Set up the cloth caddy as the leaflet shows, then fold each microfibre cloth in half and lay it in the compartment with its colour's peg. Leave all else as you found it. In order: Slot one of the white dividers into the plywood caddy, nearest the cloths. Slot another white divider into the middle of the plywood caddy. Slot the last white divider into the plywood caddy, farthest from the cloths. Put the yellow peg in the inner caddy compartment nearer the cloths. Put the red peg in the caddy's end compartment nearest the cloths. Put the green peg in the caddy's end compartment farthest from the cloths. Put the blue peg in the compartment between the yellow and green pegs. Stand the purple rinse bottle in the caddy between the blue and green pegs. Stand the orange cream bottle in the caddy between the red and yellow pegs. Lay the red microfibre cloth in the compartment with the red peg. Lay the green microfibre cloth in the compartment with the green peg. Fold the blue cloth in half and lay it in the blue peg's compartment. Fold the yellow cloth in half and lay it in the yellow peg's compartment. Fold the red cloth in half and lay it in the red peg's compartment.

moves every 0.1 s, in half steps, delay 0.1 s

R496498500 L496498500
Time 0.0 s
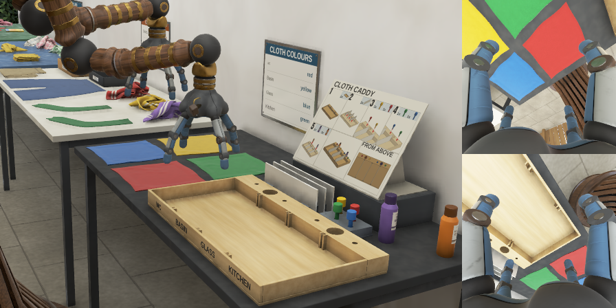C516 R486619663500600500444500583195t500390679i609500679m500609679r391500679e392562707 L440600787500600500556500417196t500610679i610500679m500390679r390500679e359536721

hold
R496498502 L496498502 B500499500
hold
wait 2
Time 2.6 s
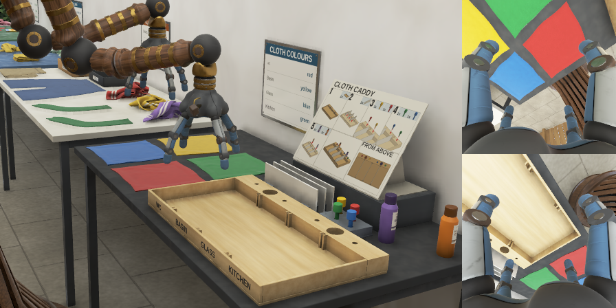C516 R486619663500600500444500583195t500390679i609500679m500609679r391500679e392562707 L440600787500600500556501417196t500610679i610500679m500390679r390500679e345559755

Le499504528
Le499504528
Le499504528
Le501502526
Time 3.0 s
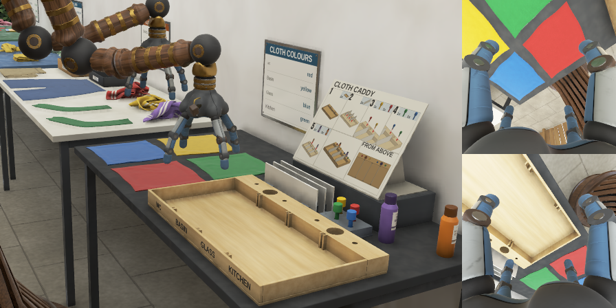C516 R486619663500600500444500583195t500390679i609500679m500609679r391500679e392562707 L440600787500600500556501417196t500610679i610500679m500390679r390500679e343560762

Le501502526
Le501502526
Le500502524
Le500500524
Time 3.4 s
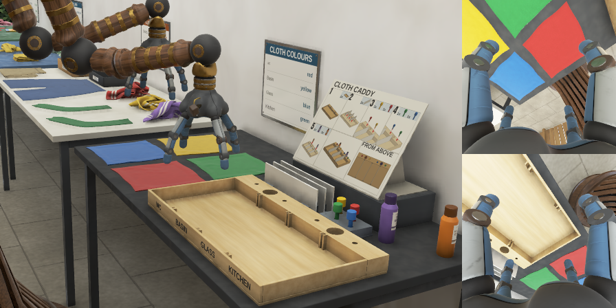C516 R486619663500600500444500583195t500390679i609500679m500609679r391500679e392562707 L440600787500600500556500417196t500610679i610500679m500390679r390500679e342561767

Le500500524
Le502500524
Le502500524
Le502498524
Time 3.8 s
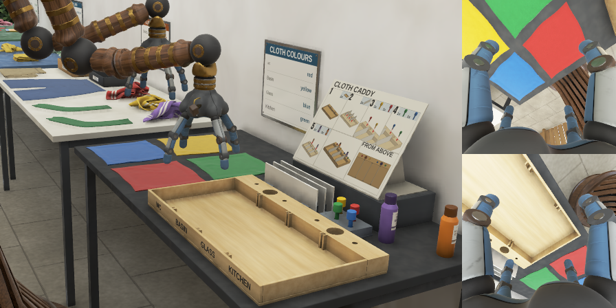C516 R486619663500600500444500583195t500390679i609500679m500609679r391500679e392562707 L440600787500600500556500417196t500610679i610500679m500390679r390500679e341562773

Le502498524
Le502498524
Le502498524
Le502498524
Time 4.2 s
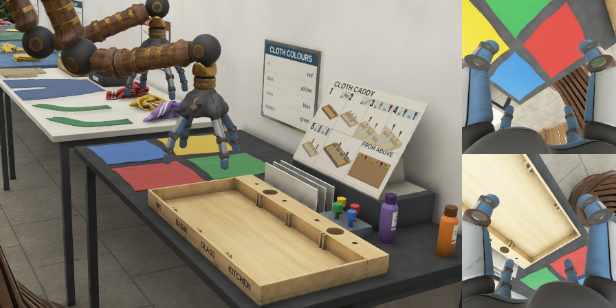C516 R486619663500600500444500583195t500390679i609500679m500609679r391500679e392562707 L440600787500600500556500417196t500610679i610500679m500390679r390500679e341562778

Le502498524
Le502496524
Le502496524
Le503496526
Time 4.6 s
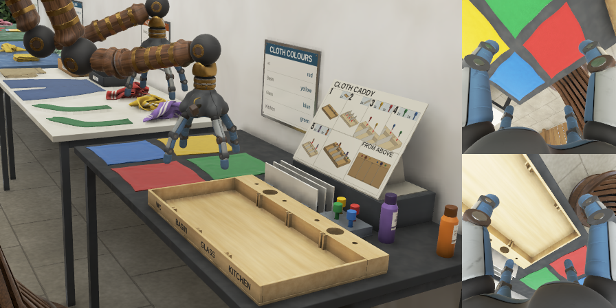C516 R486619663500600500444500583195t500390679i609500679m500609679r391500679e392562707 L440600787500600500556500417196t500610679i610500679m500390679r390500679e340562783

Le503496526
Le505496526
Le505494528
Le505494528
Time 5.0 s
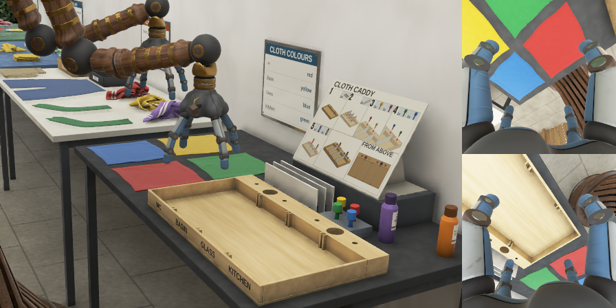C516 R486619663500600500444500583195t500390679i609500679m500609679r391500679e392562707 L440600787500600500555500417196t500610679i610500679m500390679r390500679e340561788

Le503492528
Rt500501500i499500500m500499500r501500500 Le503492530
R497496506500502500500t500507500i494500500m500494500r506500500 L492496505
R497492512500506500500t500512500i488500500m500488500r512500500 L485490513500498500500
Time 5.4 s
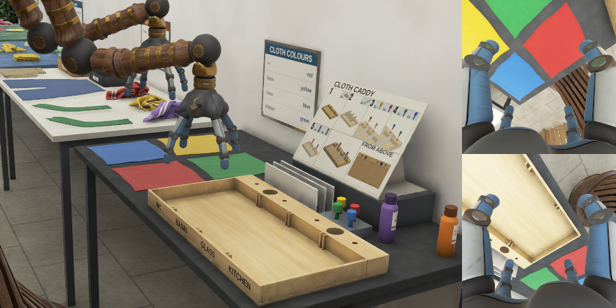C516 R486619663500600500445500583195t500391679i609500679m500609679r391500679e392562707 L440600787500600500556500417196t500610679i610500679m500390679r390500679e340560794

R498488518500508500500t500511500i489500500m500489500r511500500 L482486518
R498488522500508500500t500508500i489500500m500489500r511500500 L480486520500498500500e493500513
R498488522500508500500t500506500i489500500m500489500r511500500 L480486520e492498525
R498488522500508500500t500505500i489500500m500489500r511500500 L482484520498498500500e494494539
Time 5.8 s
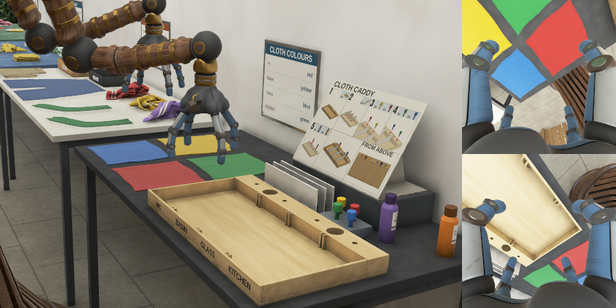C516 R486617668500600500450500586171t500404679i595500679m500595679r405500679e392561709 L436597791500600501557500418196t500610679i610500679m500390679r390500679e338561795

R500488522500508500500t500505500i489500500m500489500r511500500 L480482520e494488557
R501486528500510500500t500507500i489500500m500489500r511500500 L474482527500496500500e489482571
R499484534500512500500t500508500i489500500m500489500r511500500 L471480531e485478576
R497482534500514500500t500508500i489500500m500489500r511500500 L469476533498496500500e485478574
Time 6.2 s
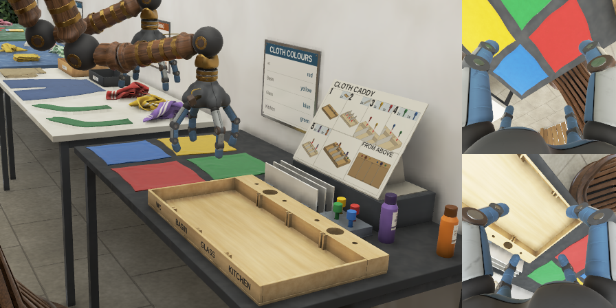C516 R487614673500600500456500590150t500412679i581500679m500581679r419500679e392560713 L432594796501600501559500419196t500610679i610500679m500390679r390500679e334559806

R500482536500514500500t500509500i489500500m500489500r511500500 L467474533498496502500e485476570
R502478546500516500500t500509500i489500500m500489500r511500500 L460470542500496502500e478470579
R503472556500522500500t500509500i488500500m500488500r512500500 L453462553500494500500e469464589
R504468564500526500500t500509500i488500500m500488500r512500500 L446458562498492500500e461460590
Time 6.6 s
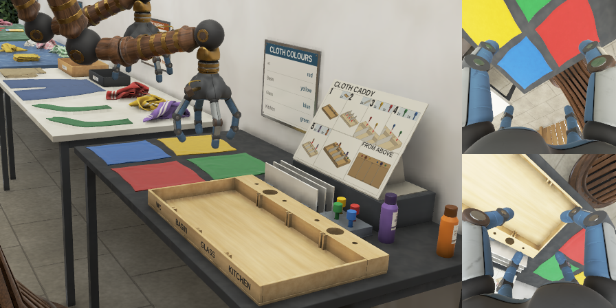C516 R488610683500600500468500595126t500423679i569500679m500568679r432500679e392557720 L424588805501600501561501421196t500610679i610500679m500390679r390500679e329554822

R503466568500526500500t500509500i488500500m500488500r512500500 L442454566498492502500e458456584
R503466570500526500500t500511500i487500500m500487500r513500500 L440454564498492502500e457456579
R505468568500526500500t500512500i487500500m500487500r513500500 L440454562498494502500e452450581
R505468568500526500500t500512500i487500500m500487500r513500500 L440456562498494502500e446436588
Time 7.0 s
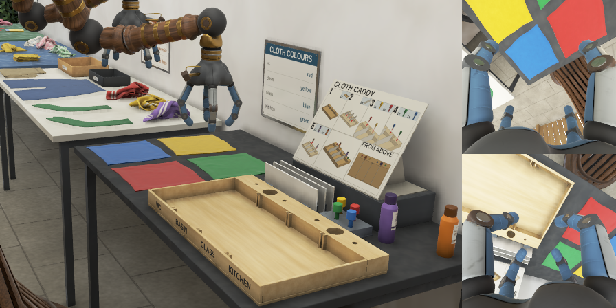C516 R489603698500600500489500599100t500435679i554500679m500554679r446500679e392550731 L412579819501600501566500424196t500610679i610500679m500390679r390500679e318546840

R505468568500526500500t500513500i487500500m500487500r513500500 L440456560498492500500e440422590
R504468566500526500500t500513499i487500499m500487499r513500499 L435458559498490500500e436412589
R504468566500526500500t500513499i487500499m500487499r513500499 L431460557500490502500e432404583
R504468566500528500500t500513500i487500500m500487500r513500500 L431462555500490502500e428410567
